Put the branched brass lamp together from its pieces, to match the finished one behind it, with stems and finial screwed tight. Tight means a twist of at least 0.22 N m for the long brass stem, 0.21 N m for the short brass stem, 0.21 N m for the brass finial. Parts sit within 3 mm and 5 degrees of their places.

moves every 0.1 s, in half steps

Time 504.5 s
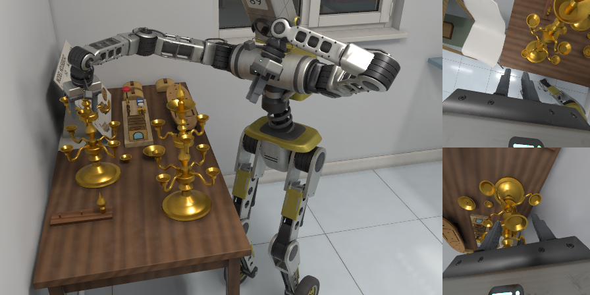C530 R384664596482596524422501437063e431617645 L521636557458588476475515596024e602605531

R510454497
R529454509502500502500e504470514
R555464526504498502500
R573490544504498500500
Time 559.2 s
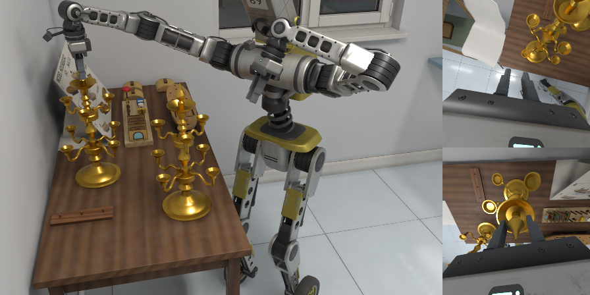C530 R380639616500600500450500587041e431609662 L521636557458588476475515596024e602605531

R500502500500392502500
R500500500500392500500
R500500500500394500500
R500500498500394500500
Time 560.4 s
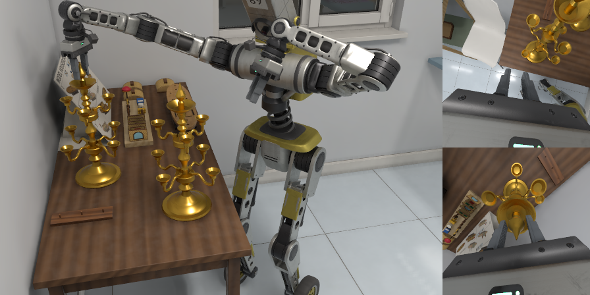C530 R380639616500600499477499403041e430611662 L521636557458588476475515596024e602605531

R500500500502436500500
R500500500
hold
hold
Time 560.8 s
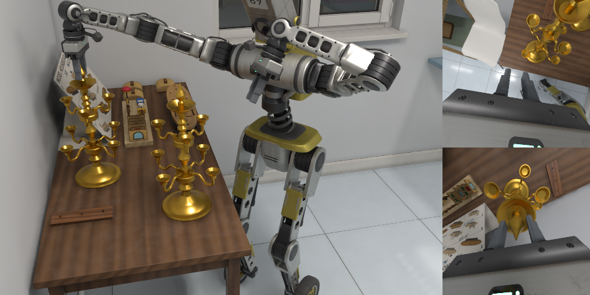C530 R380639616500600500495500400041e430611661 L521636557458588476475515596024e602605531

R500500500498544500485
R500500500498590500500
R500500500500608500500
R500500500500608500500e502494500
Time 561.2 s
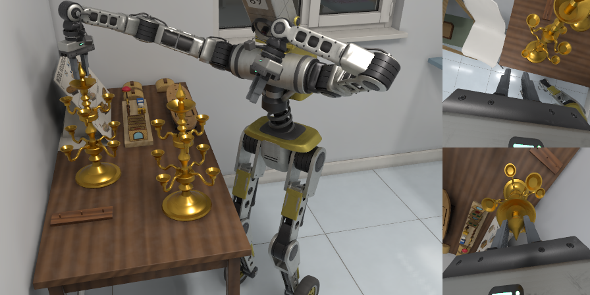C530 R380640616500600500438500421031e430611662 L521636557458588476475515596024e602605531

R500500500500608500500
R500500500500608500493
R500500500500608500500
R500500500500608500500
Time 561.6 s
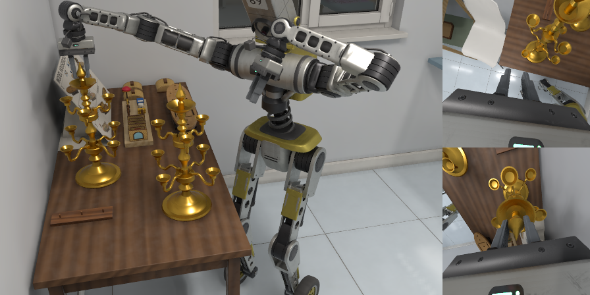C530 R380640616500600500401500490031e431610662 L521636557458588476475515596024e602605531

R500500500500608500500
R500500500500610500500
R500500500500610500500e502492500
R500500500498608500500
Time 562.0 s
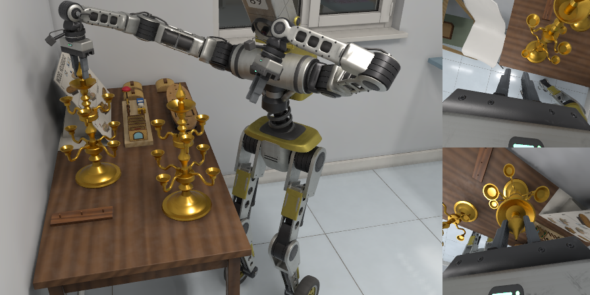C530 R380640616500600500424500565031e431610662 L521636557458588476475515596024e602605531

R500500500498608500500
R500500500500608500500
R500500500500608498500
R498500500498608498500
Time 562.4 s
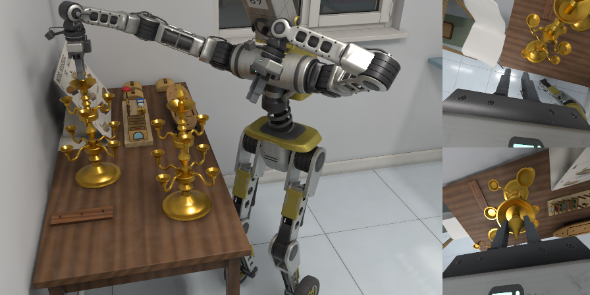C530 R381640616500600500493500600031e431609662 L521636557458588476475515596024e602605531

R498500500498610500500
R498500500498610500500
R498500500498608500500e504492502
R498500500498608500500
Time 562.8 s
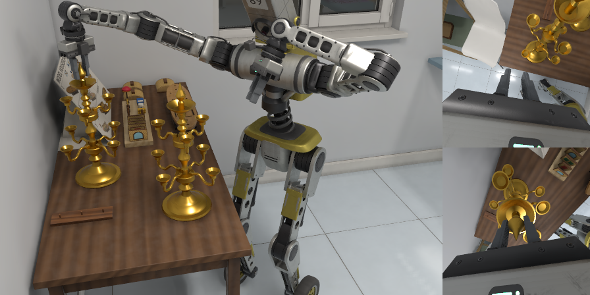C530 R381640616500600500567500574031e431609662 L521636557458588476475515596024e602605531

R498500500500608500500
R498500500500606500500
R500500502500592500500
R500500502500576500500
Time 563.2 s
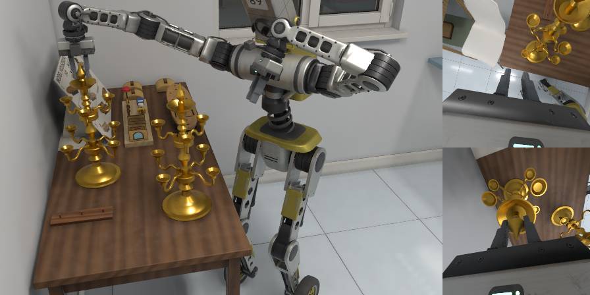C530 R380640616500600500599500511031e432608662 L521636557458588476475515596024e602605531

R500500502500568500500
R500500502500566500500
R500500502500564500500
R500500502500560500500
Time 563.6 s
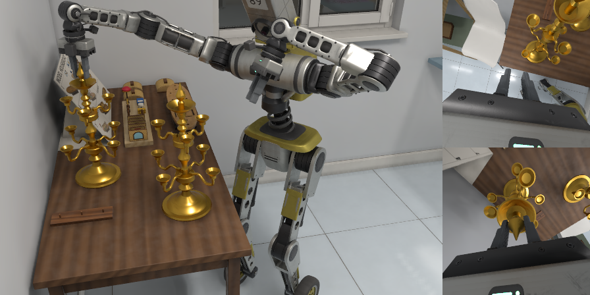C530 R380640616500600500593500464031e432608662 L521636557458588476475515596024e602605531

R500500502500538500500
R500500502500514500500
hold
hold
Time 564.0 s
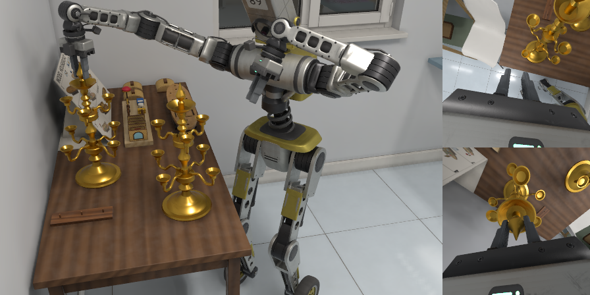C530 R380640616500600500588500453031e432608662 L521636557458588476475515596024e602605531

R500500502500462500510
R500500502500424500500
R500500500500410500500
R500500498500416502500e502496502
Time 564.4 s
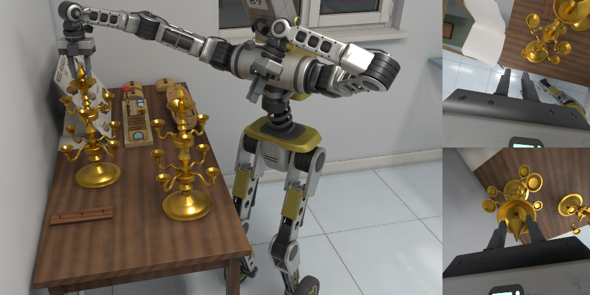C530 R380640617500600500600500502041e431609662 L521636557458588476475515596024e602605531

R500500498500446502500
hold
hold
hold
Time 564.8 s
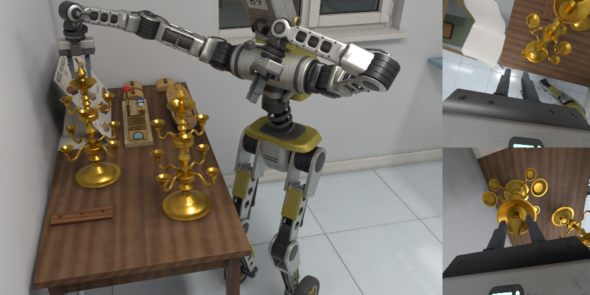C530 R380640616500600500598500518041e432608662 L521636557458588476475515596024e602605531

R500500500500524500460
R500500500500550500500
R500500500500560500500
R500500500500560500500
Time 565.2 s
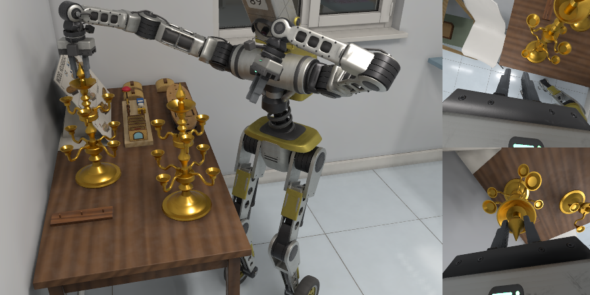C530 R380640616500600500599500484031e432608662 L521636557458588476475515596024e602605531

R500500500500558500500
R500500500500556500500
R500500500500536500500
hold
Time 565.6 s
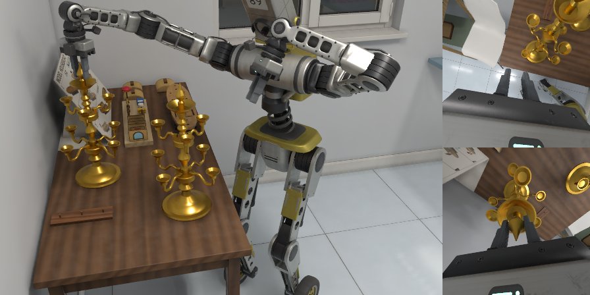C530 R380640616500600500589500455031e432608662 L521636557458588476475515596024e602605531

hold
R500500500500502500539
hold
hold
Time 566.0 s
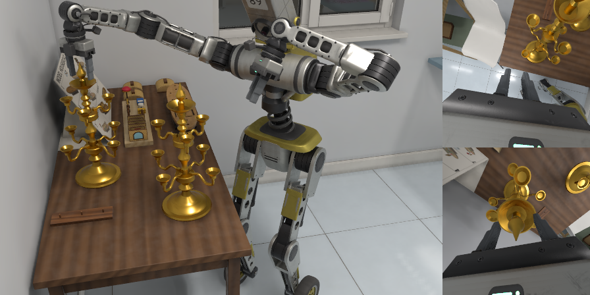C530 R380640616500600500589500454070e432608662 L521636557458588476475515596024e602605531

hold
R500494500
R500470500
R500444500498498500500
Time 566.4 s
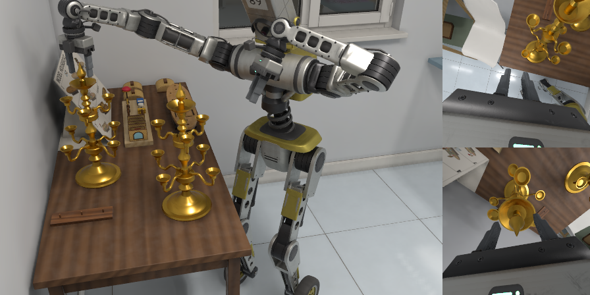C530 R380636617500600500589500454070e432607661 L521636557458588476475515596024e602605531

R502436496496490502500
R505442491497478506500
R519442476493464513500
R538442460492452519500
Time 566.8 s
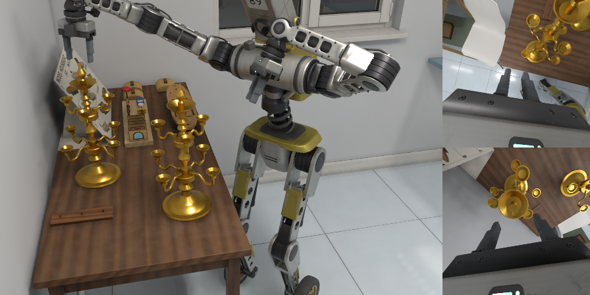C530 R382624614495600496595503468070e435601657 L521636557458588476475515596024e602605531

R555464450492446523500
R563494447493444525500e498498557
R565518451495442525500
R568530456497442525500
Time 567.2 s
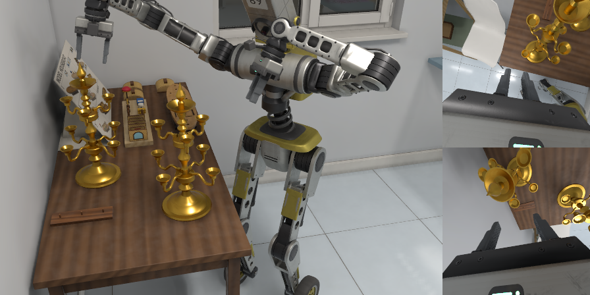C530 R397622602479597485596523514070e435600668 L521636557458588476475515596024e602605531

R571540464499442524500
R574544474501442524500
R577546488503442526500
R580546497503444524500
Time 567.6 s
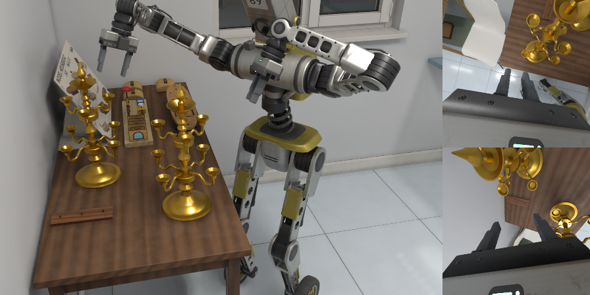C530 R413631597469592475575540552070e434606677 L521636557458588476475515596024e602605531

R579540505504450522500
R574532510504458520500
R559520508504470516500e504506520
R542510501503482510500
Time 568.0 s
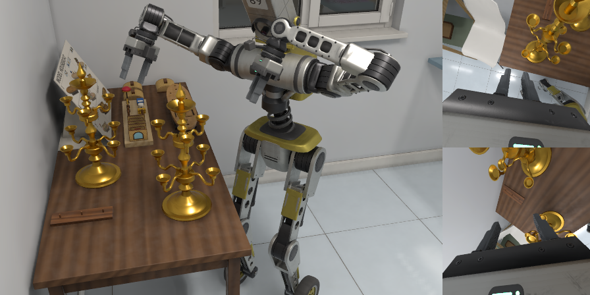C530 R427636599464588468552548571070e434611684 L521636557458588476475515596024e602605531

R524504497502492504500
hold
hold
hold
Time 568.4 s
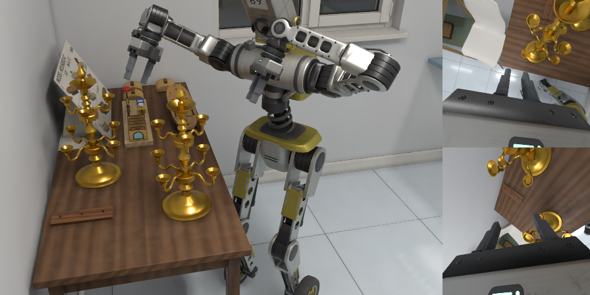C530 R429637599464587468550547572070e434610684 L521636557458588476475515596024e602605531

hold
hold
hold
hold
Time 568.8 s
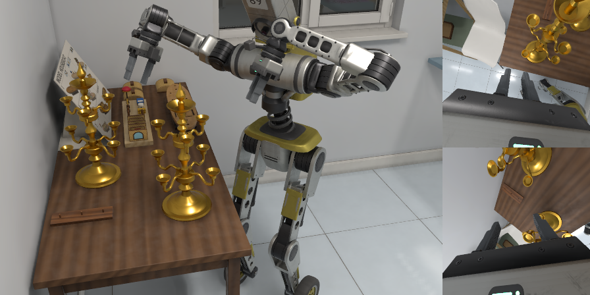C530 R429637599464588468550547572070e434610684 L521636557458588476475515596024e602605531

hold
hold
hold
hold
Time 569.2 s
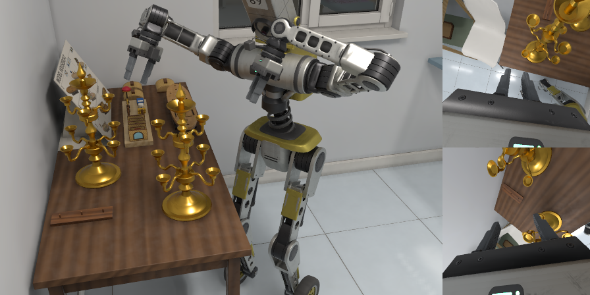C530 R429637599464588468550547572070e434610684 L521636557458588476475515596024e602605531

done
